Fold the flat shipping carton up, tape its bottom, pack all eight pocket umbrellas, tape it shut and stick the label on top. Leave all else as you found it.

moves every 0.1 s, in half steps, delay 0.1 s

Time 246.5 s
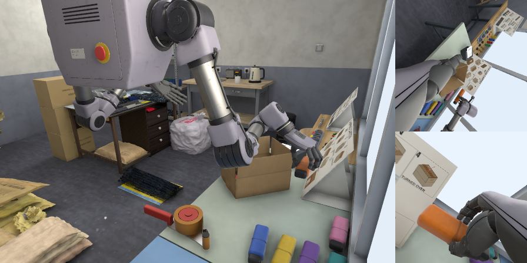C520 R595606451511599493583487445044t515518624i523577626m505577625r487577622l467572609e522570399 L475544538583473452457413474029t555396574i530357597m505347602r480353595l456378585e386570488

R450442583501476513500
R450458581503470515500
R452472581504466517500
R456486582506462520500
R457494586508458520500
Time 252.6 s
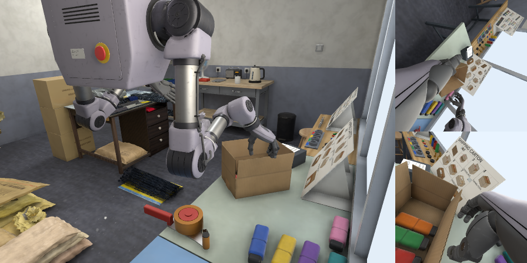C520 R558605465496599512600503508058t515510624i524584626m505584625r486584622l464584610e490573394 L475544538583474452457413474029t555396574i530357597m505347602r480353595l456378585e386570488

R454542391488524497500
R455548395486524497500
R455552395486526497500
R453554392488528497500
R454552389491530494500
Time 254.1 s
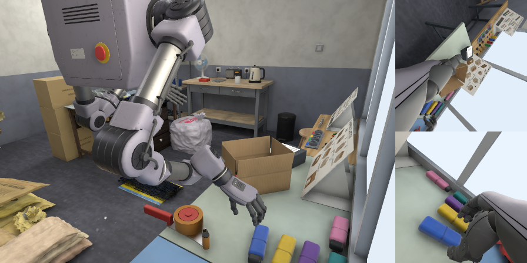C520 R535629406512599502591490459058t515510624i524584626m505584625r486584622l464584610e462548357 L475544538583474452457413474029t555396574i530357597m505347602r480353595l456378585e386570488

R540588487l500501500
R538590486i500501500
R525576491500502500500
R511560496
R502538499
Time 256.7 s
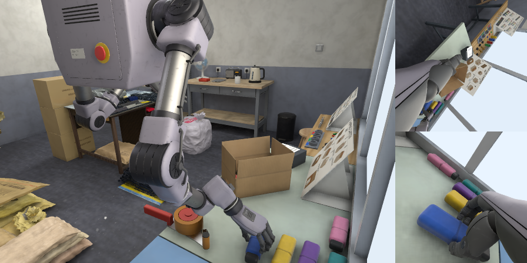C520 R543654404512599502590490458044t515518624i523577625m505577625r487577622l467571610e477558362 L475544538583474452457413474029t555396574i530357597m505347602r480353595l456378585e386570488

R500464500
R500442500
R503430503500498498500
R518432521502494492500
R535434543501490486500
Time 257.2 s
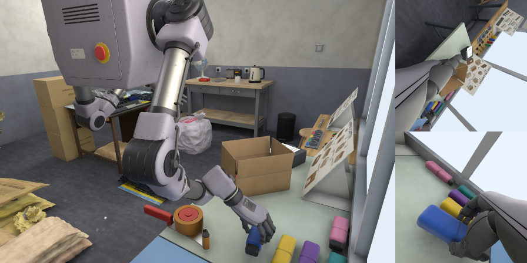C520 R543643404513599502590489459044t514518624i523576625m505577625r487577622l467571610e475554357 L475544538583473452457413474029t555396574i530357597m505347602r480353595l456378585e386570488

R546430564502488482500
R552420574504490482500
R552414578506494483500
R551414582508498485500
R546420585510500492500
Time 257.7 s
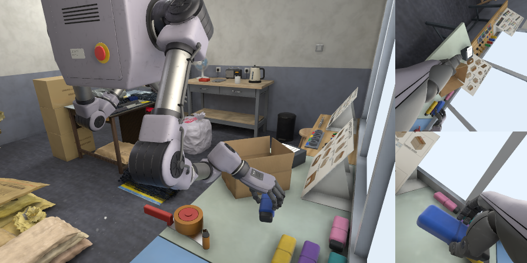C520 R556623420526596507591477466044t514518624i523576625m505577625r487577622l467571610e478557360 L475544538583473452457413474029t555396574i530357597m505347602r480353595l456378585e386570488

R544424591511502498500
R540432600511502507500
R530442608511498515500
R522452616511492523500
R517464621508486527500
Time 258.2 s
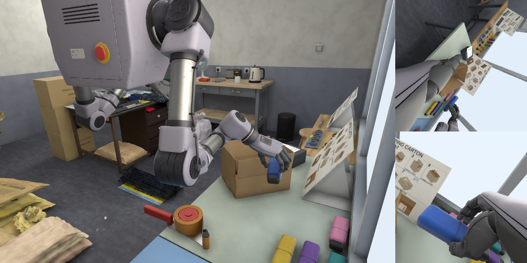C520 R566604445524596516591483463044t514518624i523576625m505577625r487577622l467571610e487569379 L475544538583473452457413474029t555396574i530357597m505347602r480353595l456378585e386570487

R513474620504478526500
R510476624502470525500
R509480619499464520500
R510486615494460515500
R516494607489458510500
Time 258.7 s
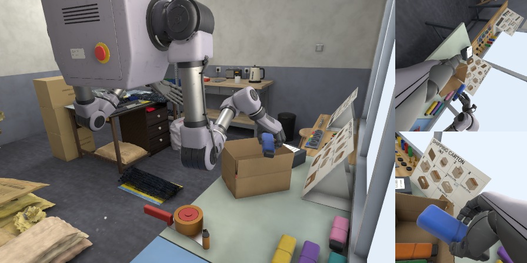C520 R569597478498598521599506485044t514518624i523576625m505577625r487577622l467571610e500575409 L475544538583473452457413474029t555396574i530357597m505347602r480353595l456378585e386570487

R522498600486456505500
R525506578485460501500
R524510557486466497500t502513498i500494500
R515508530492480498500
hold
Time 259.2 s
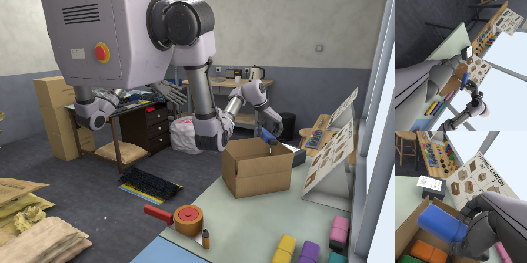C520 R574597501488599506597511520044t514518624i523576625m505577625r487577622l467571610e509571430 L475544538583473452457413474029t555396574i530357597m505347602r480353595l456378585e386570488

R500502498500500498500
hold
hold
R506544499
R513590499502500500500
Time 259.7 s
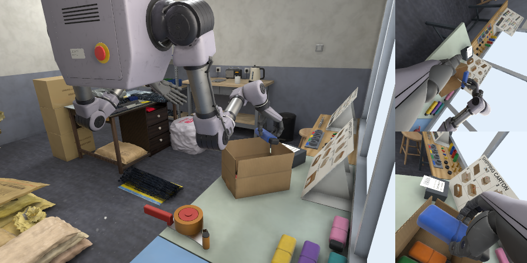C520 R574598502488599504597510523044t515518624i523577626m505577625r487577622l467571610e509571431 L475544538583474452457413474029t555396574i530357597m505347602r480353595l456378585e386570488

R512612495
R511608496504500501500
R510610500
R508608500
R508610502
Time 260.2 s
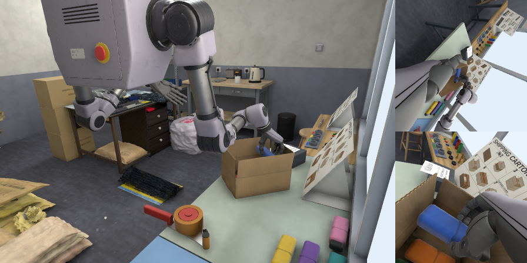C520 R577625502487599506597511523044t515518624i523577626m505577625r487577622l467571610e510572428 L475544538583474452457413474029t555396574i530357597m505347602r480353595l456378585e386570488

R506604501t500513498i500493499
R504580501
R504552499
R504528501
hold
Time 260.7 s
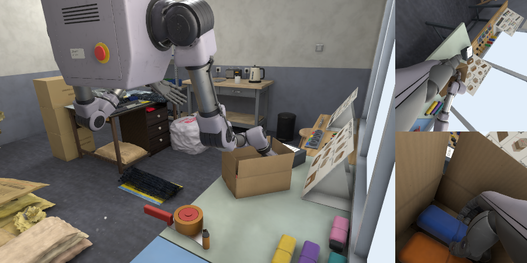C520 R579647502488599506597510523044t515518624i523576626m505576626r487577622l467571610e513570433 L475544538583474452457413474029t555396574i530357597m505347602r480353595l456378585e386570488

R497514495
hold
hold
Rt501510499i500495499m500497499
R499514496t500503500i500498500m500499500r500499500
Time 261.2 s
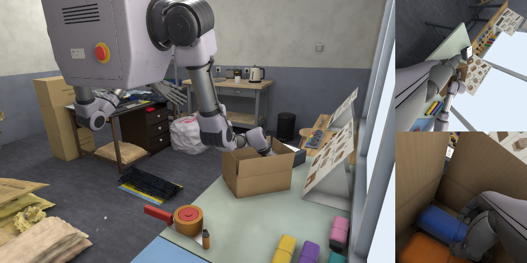C520 R579648503488599507597510523044t514517624i523577626m505576626r487577622l467572610e513570433 L475544538583473452457413474029t555396574i530357597m505347602r480353595l456378585e386570487

Rt500499500i500501500m500501500r500501500
Rl500501500
Ri500501500r500501500l500502500
Rt500499500m500501500r500501500
Rt500498500i500502500m500503500r500503500l499504500
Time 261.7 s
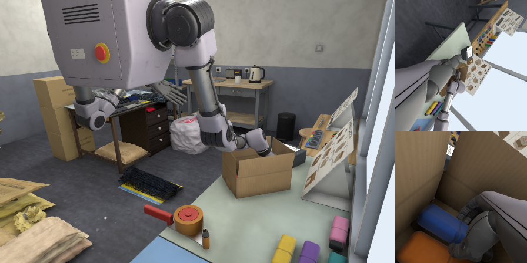C520 R579649502488599506597510523048t515515624i523579626m505578626r486579622l467573610e513569434 L475544538583474452457413474029t555396574i530357597m505347602r480353595l456378585e386570488

Rt500494500i501506499m500508499r499506500l498508500
Rt500494500r500505500
Rt500497500m500507498r500502499l499506500
Ri500500501l499504500
Ri500498500
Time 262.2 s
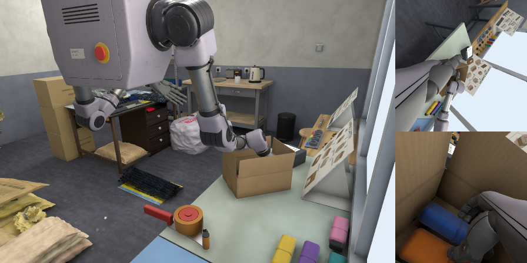C520 R578650502488599506597511523060t514509624i524585625m505584625r486584622l465582610e513569434 L474544538583474452457413474029t555396574i530357597m505347602r480353595l456378585e386570488

Ri500498500
Rm500502500
R502494500i500498500
R502478500
R502460500
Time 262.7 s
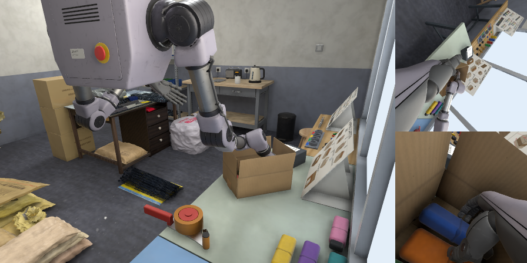C520 R578649502488599506597511523060t515510624i524584625m505584625r486584621l464584610e513569434 L475544538583474452457413474029t555396574i530357597m505347602r480353595l456378585e386570488

R500434500
R498412500m500501500
R494400499
R492398498m500499501
R488400497i500501500m500498500
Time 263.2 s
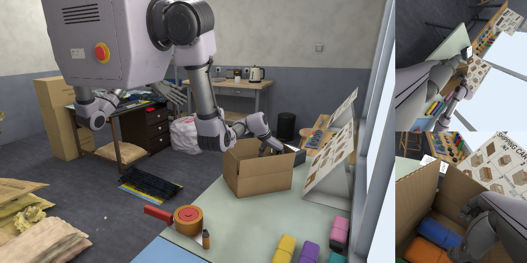C520 R578628502488599507597510523059t515510624i524583625m505586625r486584621l464584610e510571428 L475544538583474452457413474029t555396574i530357597m505347602r480353595l456378585e386570488

R488398497m500498500
R484400496
R483408492498500500500
R497442462503506495500
R513482427509512488500
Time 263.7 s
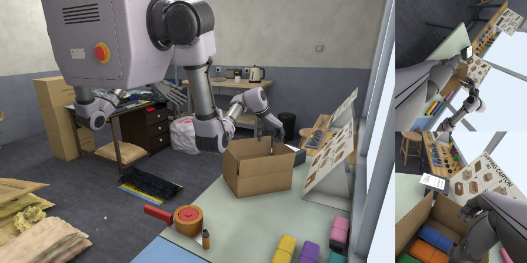C520 R575602500489599507597509523059t515510624i524583625m505584625r486584621l464584610e509572427 L475544538583474452457413474029t555396574i530357597m505347602r480353595l456378585e386570488

R517508391510518484500
R509516377510522484500
R494522377509524488500
R482532383506526493500
R476542385500528498500
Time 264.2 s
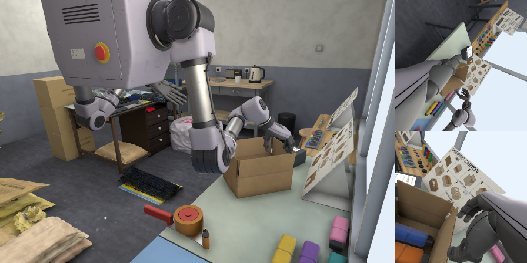C520 R577605472504599516600495504059t515510624i524583625m505584625r486584621l464584610e506573398 L475544538583474452457413474029t555396574i530357597m505347602r480353595l456378585e386570488

R469548386498528501500
R467550387495528503500
R464552391493530503500
R462550390493530503500
R460548392491530502500
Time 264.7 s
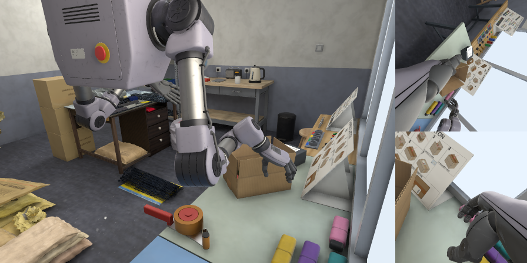C520 R568618441507599512597495477059t515510624i524583625m505584625r486584621l464584610e498567373 L475544538583474452457413474029t555396574i530357597m505347602r480353595l456378585e386570488

R461544388490530500500
R457538385490528498500
R459528388492526498500
R459522386495526497500
R465512397497520495500
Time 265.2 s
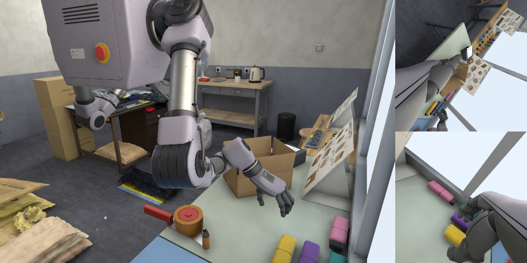C520 R557628411510599503588492453059t515510624i524583625m505584625r486584621l464584610e489557357 L475544538583474452457413474029t555396574i530357597m505347602r480353595l456378585e386570488

R472504419497514497500
R484500453499508498500
hold
R500500500
hold
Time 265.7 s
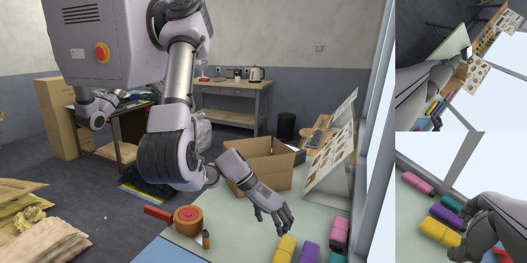C520 R552629396513599501583489446059t515510624i524583625m505584625r486584621l464584610e485548348 L475544538583474452457413474029t555396574i530357597m505347602r480353595l456378585e386570488

R502506499t500499500i500501500m500501500r500502500l500501500
R517542490i500502500m500502500l500502500
R533580483500502500500
R537592482
R530588485500502500500
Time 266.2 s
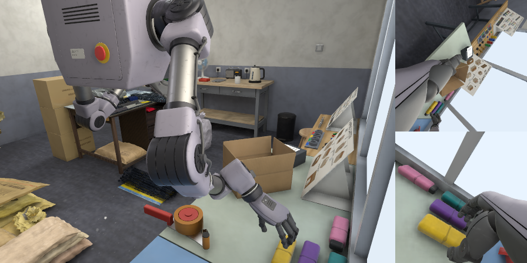C520 R557640394513599500583489445061t514509624i524585625m505585625r486585621l464586610e489551350 L475544538583474452457413474029t555396574i530357597m505347602r480353595l456378585e386570488

R515570489
R505550497
R500526500
hold
R500500500
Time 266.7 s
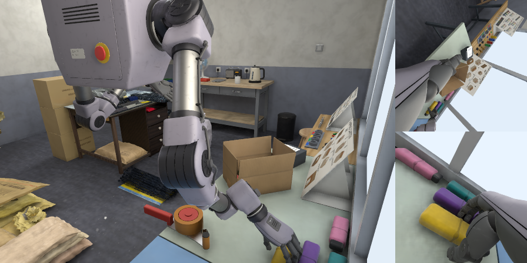C520 R560654392513599500583489445061t514509624i524585625m505585625r486585621l464586610e492558358 L475544538583474452457413474029t555396574i530357597m505347602r480353595l456378585e386570488

hold
Rt501503500i500498500m500499500r500498500l500499500
Rt501507500i499494500m500495500r501494500l501496500
Rt500510500i499491500m500492500r501491500l501493500
Rt500511500i499489500m500489500r500501500l502491500
Rt500510500i500502500m500489500l502490500
Rt501500500i500499500m500501500r500500501l501496500
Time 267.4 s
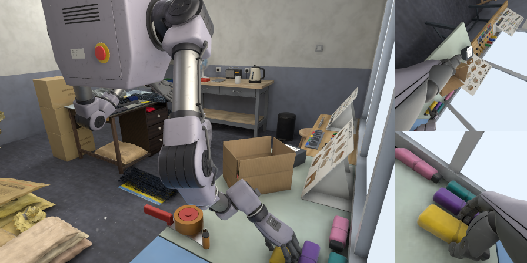C520 R560654392513599500583489445046t515517624i523578625m505578625r486579621l465579610e492558358 L475544538583473452457413474029t555396574i530357597m505347602r480353595l456378585e386570488

Rt501505499i500497499r500499500
Rt501510498i499493499m500500499
Rm500497499r500498500
Rt500512498i499492499m500495499l500499500
Rl500498500
Rr500498500
R500502500
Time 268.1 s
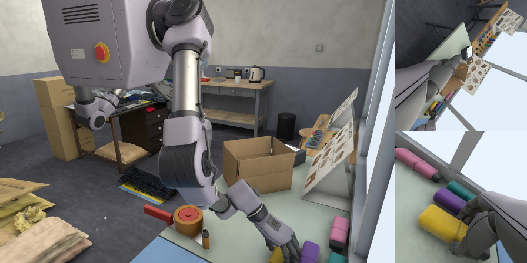C520 R560654392513599500582489444044t515519624i523578625m505578625r486579622l467573610e492558358 L475544538583474452457413474029t555396574i530357597m505347602r480353595l456378585e386570488

Rr500498500
R500498500
R500482500
R500464500
R500444500
R501430504
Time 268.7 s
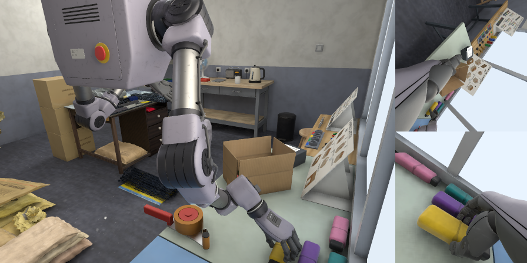C520 R560650392513599500582490444044t514519624i523577625m505578625r486579622l467573610e492556356 L475544538583474452457413474029t555396574i530357597m505347602r480353595l456378585e386570488

R506430528498502500500
R513434557499504498500
R515430584
R517422594499502498500t502512499m500497500r500498499
R518416599
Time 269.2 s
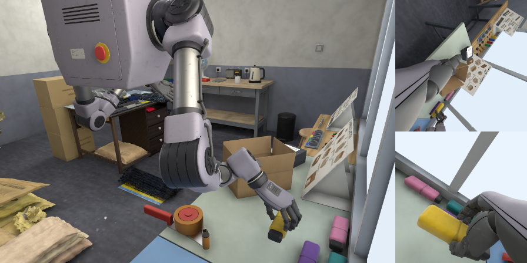C520 R562630405514599499581488443044t514519624i523577625m505578625r486579622l467573610e493555354 L475544538583473452457413474029t555396574i530357597m505347602r480353595l456378585e386570488

R519414601498498500500
R519416603500494502500
R516420605499490504500
R514426608498486508500
R511434609499484512500
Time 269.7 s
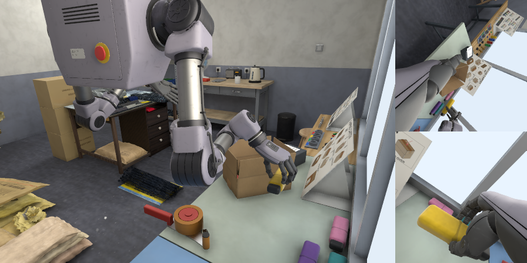C520 R567608432512599499584489447044t515519625i523577625m505578625r486578621l467572610e496567374 L475544538583473452457413474029t555396574i530357597m505347602r480353595l456378585e386570487

R506444612500478516500
R500458613501474521500
R492474611502468525500
R487484608503464530500
R478494604505462532500
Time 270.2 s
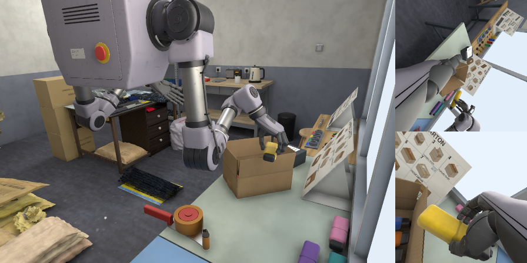C520 R566597462493600500595506469044t515519625i523577625m505578625r486578621l467572610e500575405 L475544538583473452457413474029t555396574i530357597m505347602r480353595l456378585e386570487

R471500604507460532500
R460506601508456537500
R453510596510456537500
R453510579513462534500
R455508561512468529500
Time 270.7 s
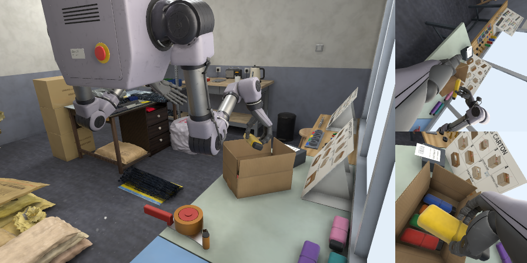C520 R555597489463593497592538507044t515519625i523577625m505578625r486578621l467572610e503573427 L475544538583473452457413474029t555396574i530357597m505347602r480353595l456378585e386570487

R471504534506480518500
R489502510503494507500
hold
hold
R502500500
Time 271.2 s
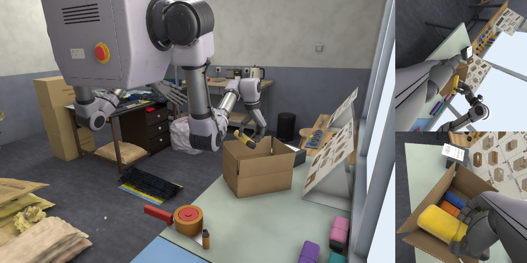C520 R550598495453588496586547520044t515519625i523577625m505578625r486578621l467572610e504572431 L475544538583473452457413474029t555396574i530357597m505347602r480353595l456378585e386570488

hold
R498520500498500500500
R490556500496498499500
R484586498496498499500
R482596500496498499500t500512497r500500501
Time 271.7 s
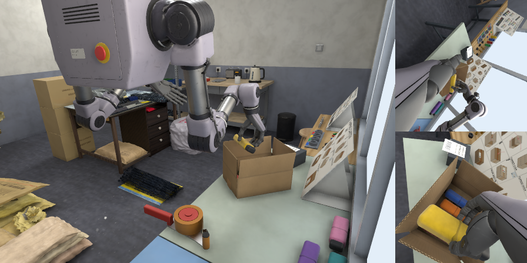C520 R548606495453588494586547520044t515519625i523577625m505578625r486578621l467572610e503572430 L475544538583474452457413474029t555396574i530357597m505347602r480353595l456378585e386570488

R486594499496498499500
R488594499
R488594497t501512498i500493500r500498499
R489588495500500498500
R493576496
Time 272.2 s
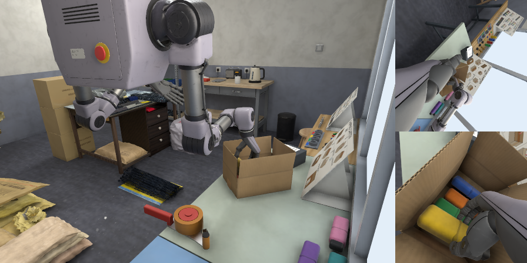C520 R545629495453588491586548519044t514519624i523578625m505578625r486579622l467572610e498573428 L475544538583474452457413474029t555396574i530357597m505347602r480353595l456378585e386570488

R496556499
R500534500
R501514502
hold
Rt504513498i500495499r500499500
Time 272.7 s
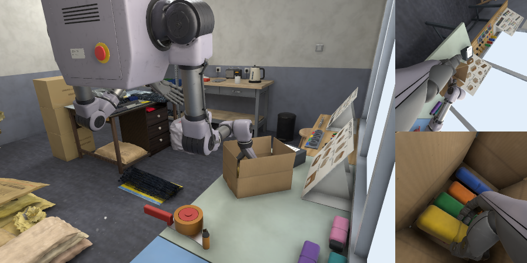C520 R544642494454588491586547520044t513518624i523576626m505578625r486579621l467572610e498573428 L475544538583473452457413474029t555396574i530357597m505347602r480353595l456378585e386570488

R498502500
Rt502507500i500498500m500499500
Rt499500500i500500501m500500501r500499500
Rt499500500m500501500r500501500l500501500
Rt500500499i500501500
Rt500500499m500502500r500502500l500502500
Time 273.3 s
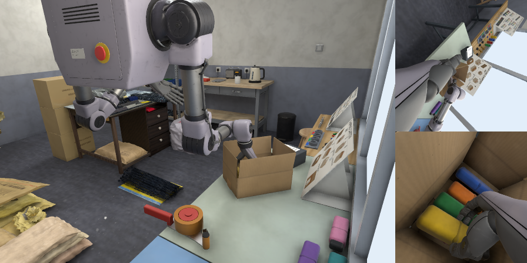C520 R544642494454588492586547520046t513516624i523577626m505578626r486579622l467573610e498573428 L475544538583473452457413474029t555396574i530357597m505347602r480353595l456378585e386570488

Rt500499500i500502500m500502500r500502500l500502500
Rt500495501i501505500m500505500r500505500l499506500
Rt502493501i501506500m500505500r500505500l498507500
Rt502495500m500503499r500503500l499507500
Rt502498500m500501500l499505500
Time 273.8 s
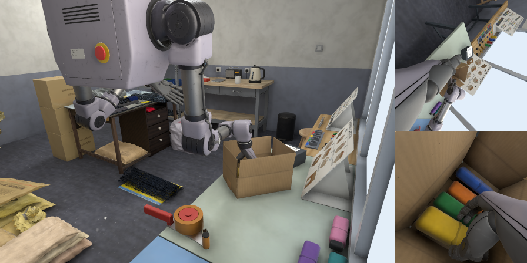C520 R544642494454588491586547519056t513511625i524582626m505583626r486584622l465579610e498573428 L475544538583474452457413474029t555396574i530357597m505347602r480353595l456378585e386570488

Rr500499500
R500498500t501501500
R500490500t500501500
R500474500t500501500
R510466502500500498500t500501500
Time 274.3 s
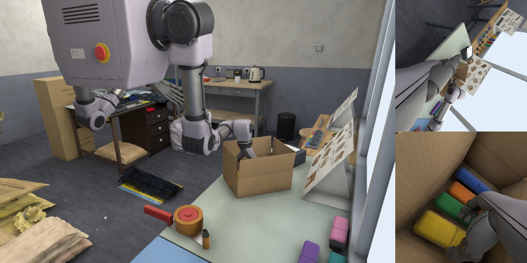C520 R544641494454588492586547519059t515509624i524584626m505584626r486584622l464584610e498573428 L475544538583474452457413474029t555396574i530357597m505347602r480353595l456378585e386570488

R527472506504500493500
R547480511507498487500
R561490512510498484500
R565500513510498482500
R557510511508500481500
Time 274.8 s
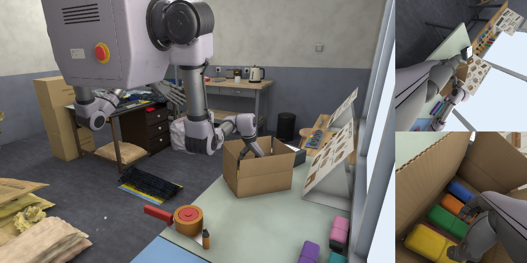C520 R553635496461592495590539522059t515510624i524584626m505584626r486584622l464584610e501573427 L475544538583474452457413474029t555396574i530357597m505347602r480353595l456378585e386570488

R543526510508500481500
R525542508507500481500
R518544504504502484500
R521530505502502490500
R529514507
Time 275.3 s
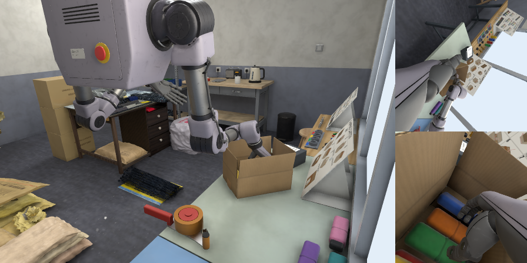C520 R564643499476597501594523524058t515510624i524584626m505583626r486584622l464584610e505572428 L475544538583474452457413474029t555396574i530357597m505347602r480353595l456378585e386570488

R529514507
R521508505m500507501
R514488501i500504500m500506501
R508484500i500505500m500506501
Rm500502500
